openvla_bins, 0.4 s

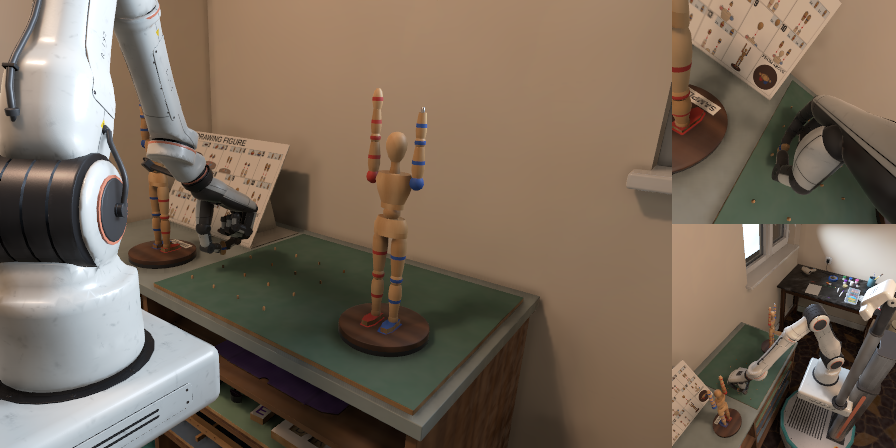R -258 64 1097, -4 96 29, 61 -21 77, 3, tips 24 48 154, 26 81 156, 9 64 89, -14 60 80, -31 59 72. Base. Camera 435, 4 -96 -29

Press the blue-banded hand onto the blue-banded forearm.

147 93 102 128 124 126 0 128 128 128 128 128 128 128 128 128 128 128 128 128 128 128 128 128 128
